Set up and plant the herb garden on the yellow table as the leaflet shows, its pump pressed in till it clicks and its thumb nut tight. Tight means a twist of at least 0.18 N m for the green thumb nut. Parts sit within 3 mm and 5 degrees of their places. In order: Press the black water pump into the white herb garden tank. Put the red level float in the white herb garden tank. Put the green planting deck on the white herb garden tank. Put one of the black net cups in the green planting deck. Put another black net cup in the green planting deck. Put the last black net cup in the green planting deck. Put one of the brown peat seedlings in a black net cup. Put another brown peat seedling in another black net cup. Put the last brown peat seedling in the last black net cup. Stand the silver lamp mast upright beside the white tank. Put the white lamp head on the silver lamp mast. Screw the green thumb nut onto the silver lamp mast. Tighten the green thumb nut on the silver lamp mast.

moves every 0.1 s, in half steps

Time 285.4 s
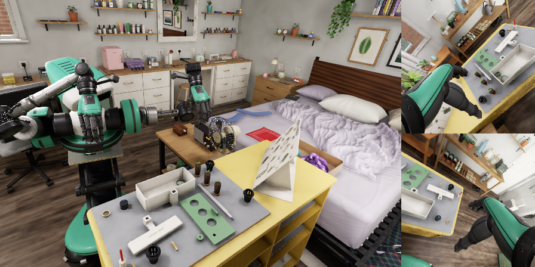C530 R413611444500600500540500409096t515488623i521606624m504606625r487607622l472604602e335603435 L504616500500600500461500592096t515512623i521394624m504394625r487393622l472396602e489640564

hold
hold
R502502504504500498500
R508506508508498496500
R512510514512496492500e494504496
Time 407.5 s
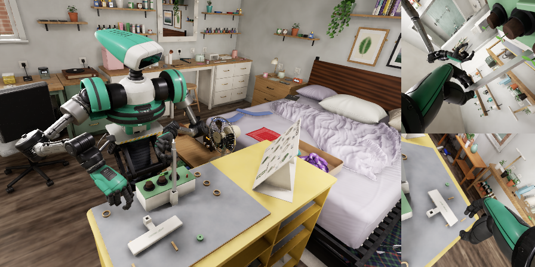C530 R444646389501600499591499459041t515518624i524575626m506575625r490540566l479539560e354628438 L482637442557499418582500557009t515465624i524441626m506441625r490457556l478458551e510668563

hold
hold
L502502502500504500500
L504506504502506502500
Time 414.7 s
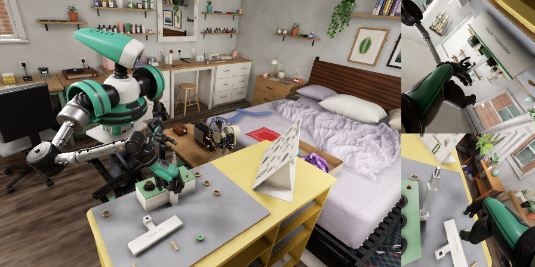C530 R481651411501600500599499488041t515518624i524575626m506575625r490540566l479539560e376627417 L476651487585501448552500585030t515476624i523430625m506430626r490460566l479461560e444670614

R460548496500538500500
R460548496500538500500
R460548496500538500500
R460548496500538500500
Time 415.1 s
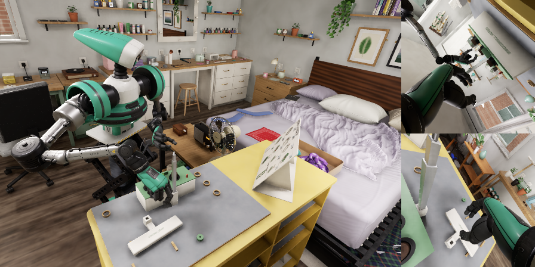C530 R473660410501600500593499464041t515518624i524575626m506575625r490540566l479539560e365623418 L476651487585501448552500585030t515476624i523430625m506430626r490460566l479461560e444670614

R460548496500538500500
R462550496500538500500
R466552496500538500500
R470554498500536500500
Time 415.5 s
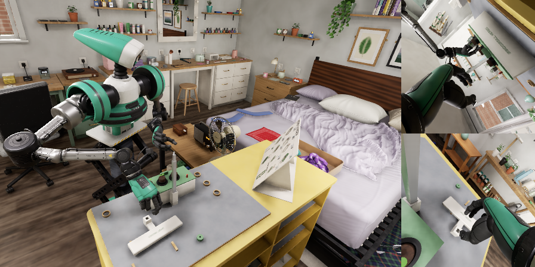C530 R464673409501600500577499436041t515518624i524575626m506575625r490540566l479539560e359620419 L476651487585501448552500585030t515476624i523430625m506430626r490460566l479461560e444670614

R478548498500530500500
R488540498500522500500
R494522500500512502500
R498508500
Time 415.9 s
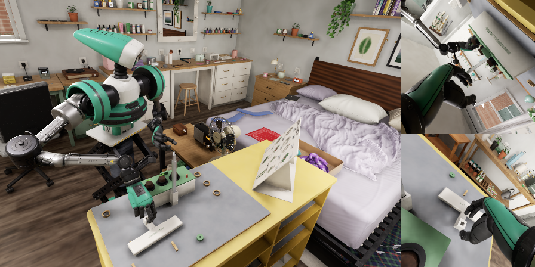C530 R461681408501600500565499424041t515518624i524575626m506575625r490540566l479539560e359623420 L476651487585501448552500585030t515476624i523430625m506430626r490460566l479461560e444670614

hold
hold
R502508502
R502518504t500503500i500496500m500497500
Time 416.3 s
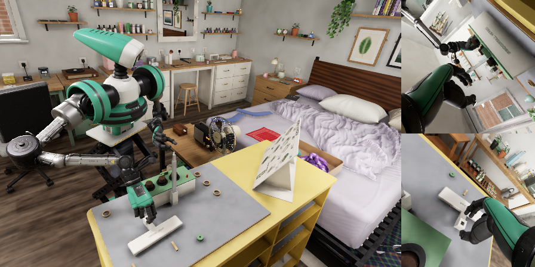C530 R461681408501600500565499424041t515518624i524575626m506575625r490540566l479539560e359624420 L476651487585501448552500585030t515476624i523430625m506430626r490460566l479461560e444670614

R502522502500498502500t500505500i500494500m500495500
R500520500i500494500
R500514500500500500500t500504500i500494500m500495500
Rt500504500i500494500m500495500
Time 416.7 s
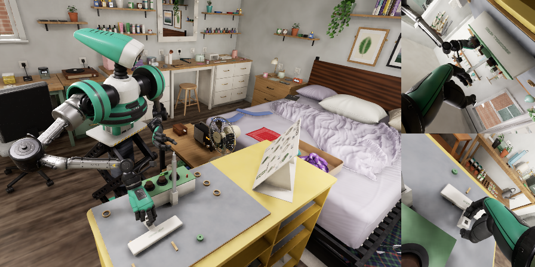C530 R461686408500600500565500424031t515523624i524568626m506570625r490540566l479539560e360627420 L476651487585501448552500585030t515476624i523430625m506430626r490460566l479461560e444670614

R500502500t500504500i500494500m500495500
Rt500504500i500493500m500495500
R500502500t500504500i500493499m500495500
Rt500499500i500499499m500495500
